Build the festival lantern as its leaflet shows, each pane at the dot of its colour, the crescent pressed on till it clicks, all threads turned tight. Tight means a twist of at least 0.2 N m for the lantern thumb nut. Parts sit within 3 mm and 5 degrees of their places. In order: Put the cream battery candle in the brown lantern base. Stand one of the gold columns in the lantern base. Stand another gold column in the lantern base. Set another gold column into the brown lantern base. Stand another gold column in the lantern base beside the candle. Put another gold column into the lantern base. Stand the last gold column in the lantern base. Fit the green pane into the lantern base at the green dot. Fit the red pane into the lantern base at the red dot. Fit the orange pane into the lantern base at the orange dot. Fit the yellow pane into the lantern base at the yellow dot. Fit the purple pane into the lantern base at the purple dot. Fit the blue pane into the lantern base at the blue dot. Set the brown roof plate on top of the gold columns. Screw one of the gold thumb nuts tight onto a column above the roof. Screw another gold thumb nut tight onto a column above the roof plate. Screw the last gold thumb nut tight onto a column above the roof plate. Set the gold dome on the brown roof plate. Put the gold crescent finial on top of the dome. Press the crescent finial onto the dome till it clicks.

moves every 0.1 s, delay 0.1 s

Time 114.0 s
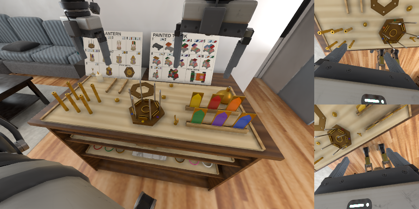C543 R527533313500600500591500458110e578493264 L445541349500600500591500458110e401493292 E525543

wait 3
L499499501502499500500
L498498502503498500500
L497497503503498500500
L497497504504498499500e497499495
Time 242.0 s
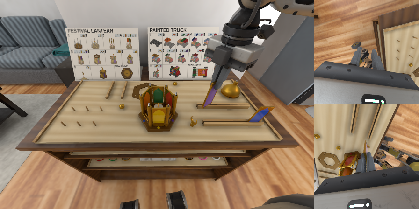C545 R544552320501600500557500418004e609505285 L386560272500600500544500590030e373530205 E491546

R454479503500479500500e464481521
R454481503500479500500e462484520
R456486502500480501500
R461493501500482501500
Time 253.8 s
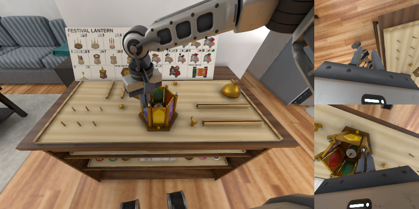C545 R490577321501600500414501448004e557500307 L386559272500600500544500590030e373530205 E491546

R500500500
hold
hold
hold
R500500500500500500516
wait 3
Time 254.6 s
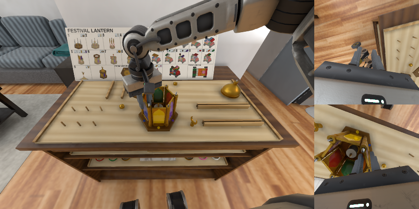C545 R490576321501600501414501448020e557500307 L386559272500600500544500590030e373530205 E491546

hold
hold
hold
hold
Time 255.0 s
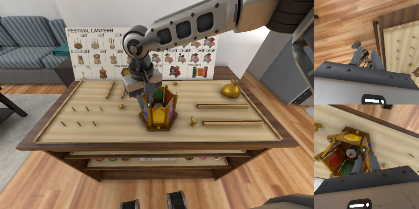C545 R490577321501600500414501448020e557500307 L386559272500600500544500590030e373530205 E491546

hold
R500489500
R500475501
R499463505
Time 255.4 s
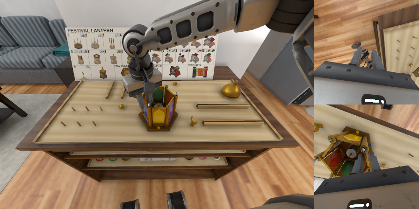C545 R490576320501600500414501448020e557499306 L386559272500600500544500590030e373530205 E491546

R497458512500499501511
R493471527501491502500
R488489542502482503518
R485505550503479503500
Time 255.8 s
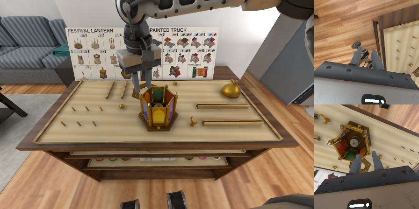C545 R489560325499600501416500446031e557495305 L386559272500600500544500590030e373530205 E491546

R485512551504480503510
R485516550504480504500
R486520547504481504504
R489532538503486502500
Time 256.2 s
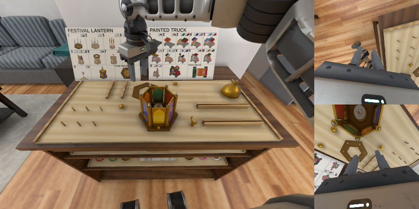C545 R482563349493600504439499421050e547506309 L386559272500600500544500590030e373530205 E491546

R492543527503491501500
R495550515
R498550505
R500542501
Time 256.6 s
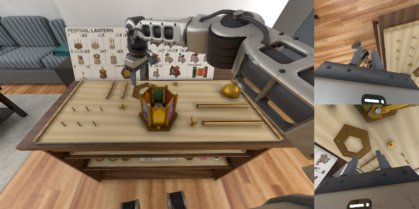C545 R478580361490599505451500413054e537519310 L386559272500600500544500590030e373530205 E491546

R500530500
R499515500
R499505500
R500500500
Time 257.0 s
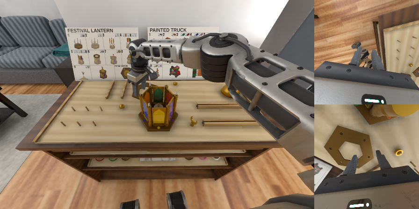C545 R478593361490599506451500413054e536526310 L386559272500600500544500590030e373530205 E491546

R500500500500499500500
hold
hold
R500509499
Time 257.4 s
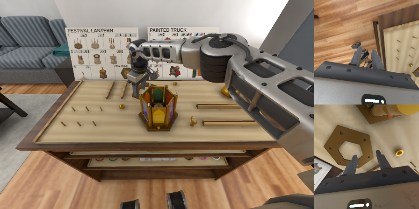C545 R478593361490599506452500412054e536527310 L386559272500600500544500590030e373530205 E491546

R500519499
R500522500
R499519500
R500511500
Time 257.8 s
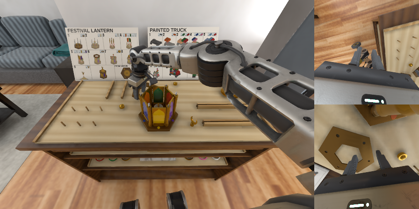C545 R478599361490599506452500412054e535530310 L386559272500600500544500590030e373530205 E491546

R500504500
R500503500500500500460
R500503500500500500460
R500503500500500500460
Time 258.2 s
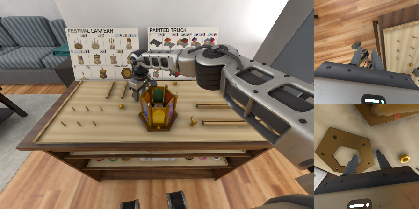C545 R477602361490599506452500412044e535532310 L386559272500600500544500590030e373530205 E491546

R501503500500500500490
R501503500500500500490
R501503500500500500490
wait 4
R501494500
R501483500
R500468501
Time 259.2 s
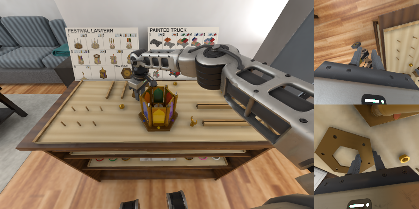C545 R478601360490599506452500412036e535531310 L386560272500600500544500590030e373530205 E491546

R499456501
R499450500e501469499
R501447499
R502447495
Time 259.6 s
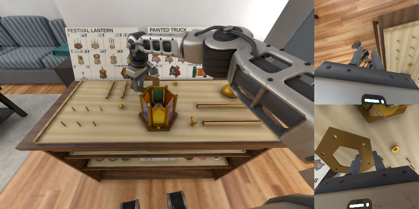C545 R477585361489599505452499412036e537522310 L386559272500600500544500590030e373530205 E491546

R503450488501501500500
R508460475501509499500
R512471462500517499500
R514481455500519500500
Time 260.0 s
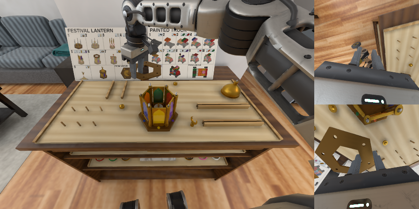C545 R479566357489599506449500414036e544508309 L386560272500600500544500590030e373530205 E491546

R514486452500519500500
R515488451500519499500
R514491453500518500500e521476487
R512502461500514500500e515483490
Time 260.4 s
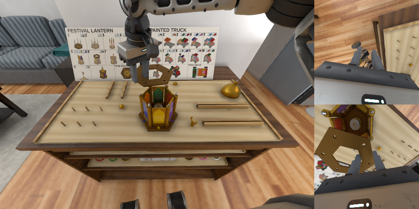C545 R486557334492599509424500435036e558496305 L386560272500600500544500590030e373530205 E491546

R509514471500511499500e508493495
R504518485e502500500
R501515495e499503502
R500509499e498502502
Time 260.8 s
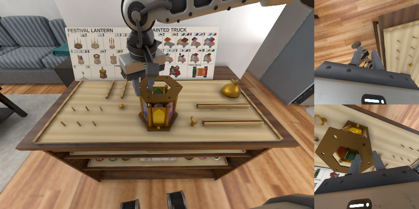C545 R490560321494599510414500448036e563492303 L386559272500600500544500590030e373530205 E491546

Re499500500
hold
hold
R500501500
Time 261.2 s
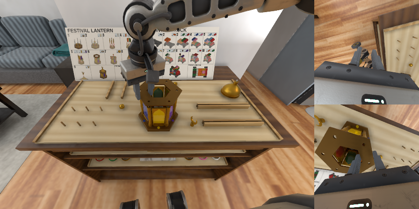C545 R490564321494599510414500448036e563493303 L386560272500600500544500590030e373530205 E491546

R500505500
R501508500
R501508500
R500507500
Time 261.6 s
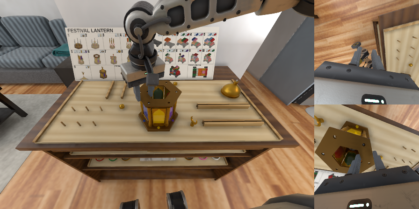C545 R490566321494599510415500448036e562494304 L386559272500600500544500590030e373530205 E491546

R500506500
R500503500
hold
R500499500500501499500
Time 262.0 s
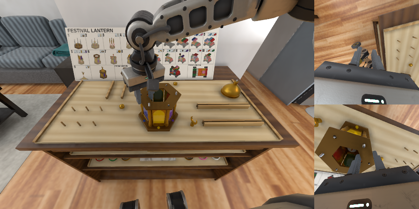C545 R490569321494599510415500448036e562495304 L386559272500600500544500590030e373530205 E491546

hold
R500501500500500500512
hold
hold
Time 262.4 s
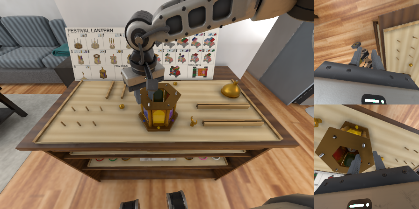C545 R490569321494599511414500449048e562495304 L386560272500600500544500590030e373530205 E491546

hold
hold
hold
R501489500
R501477501500499500500
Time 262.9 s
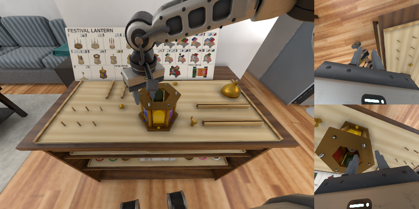C545 R490569321494599510414501449048e562495304 L386560272500600500544500590030e373530205 E491546

R506471507500492499500
R513472516500484497497
R522483527499472496500
R528497535499462495497
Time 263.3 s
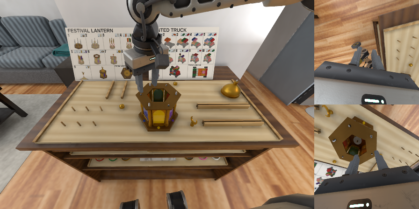C545 R493558325495599510421502438045e565493303 L386560272500600500544500590030e373530205 E491546

R531505539499458495500
R532505540499457496500e511516505
R532505540498456496500e507515504
R531508538498457496497e502516506
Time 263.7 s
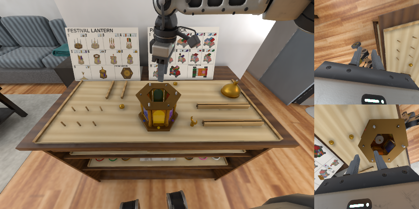C545 R506558341497600505471504404042e571500305 L386559272500600500544500590030e373530205 E491546

R527514533498460497500
R522522527499466498500
R514535518499479499500
R507546510
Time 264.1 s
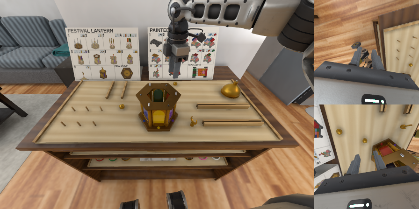C545 R518567357500600500533500406039e572508308 L386560272500600500544500590030e373530205 E491546

R503550504
R501548501
R500539500
R499527500
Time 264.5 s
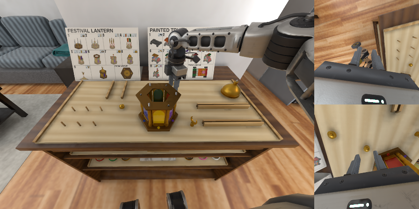C545 R520586359500600499536499407039e572519310 L386560272500600500544500590030e373530205 E491546

R499513499
R500504499
R500500500
hold
R500501500
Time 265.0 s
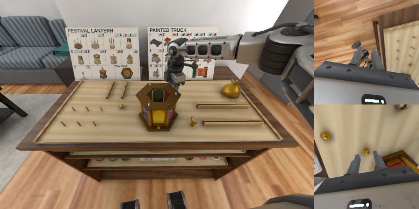C545 R520593359500600500536500407039e571523311 L386560272500600500544500590030e373530205 E491546

R500508500
R500516500
R500519500
R500518499
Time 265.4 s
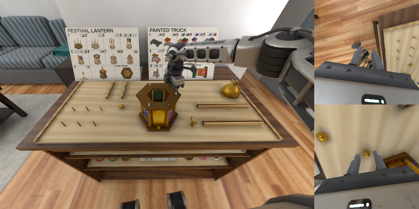C545 R520598359500600500536500407039e571524311 L386560272500600500544500590030e373530205 E491546

R500511499
hold
hold
R500499500501500500480
hold
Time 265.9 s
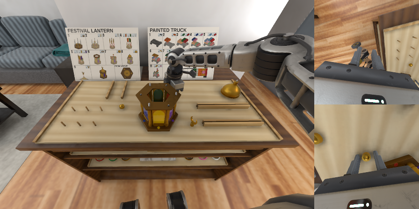C545 R520602358500600500536500407039e570527311 L386560272500600500544500590030e373530205 E491546

R500500500500500500500
hold
hold
R500500500500500500496
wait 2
R500489500e500492500
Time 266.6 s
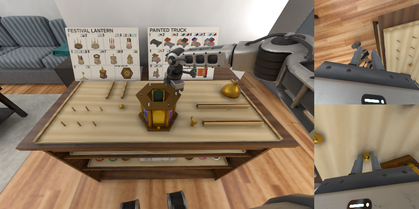C545 R520602358500600500536500407023e571527311 L386560272500600500544500590030e373530205 E491546

R500476500e502485499
R500464500e503481498
R500456500e503478497
R498452499
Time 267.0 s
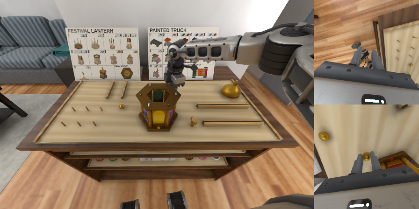C545 R520592358500600501536501407023e572521311 L386560272500600500544500590030e373530205 E491546

R496453498500498500500
R492461495500490500500
R488470492499480500500
R484478490499469500500
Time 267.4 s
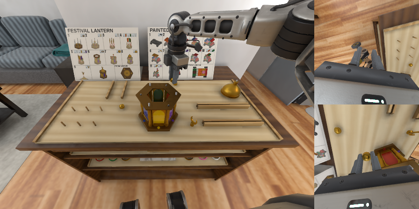C545 R518572357500600501542501409023e572512309 L386559272500600500544500590030e373530205 E491546

R483484490500462500500
R482489489500459500500
R481491488500458500500
R480492488500458500500
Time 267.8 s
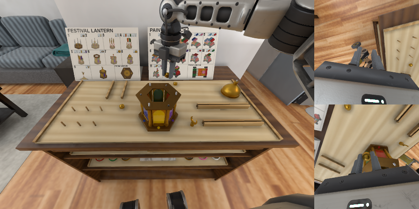C545 R510564353500600500583500444023e568510309 L386559272500600500544500590030e373530205 E491546

R479492487500458500500e488495500
R478492487500458500500
R479492487500458500500
R481495488500459500500
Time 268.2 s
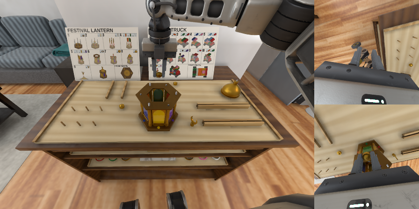C545 R501561347500600500600500505023e563508309 L386559272500600500544500590030e373530205 E491546

R484500489500462500500
R489508493500476500500
R494514497
R497511499500499501500
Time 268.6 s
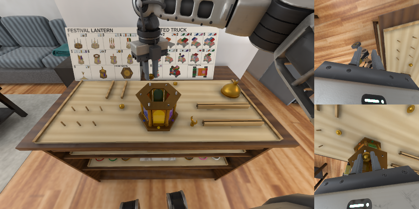C545 R495560342500600500585500553023e559510310 L386559272500600500544500590030e373530205 E491546

hold
hold
hold
R501503500
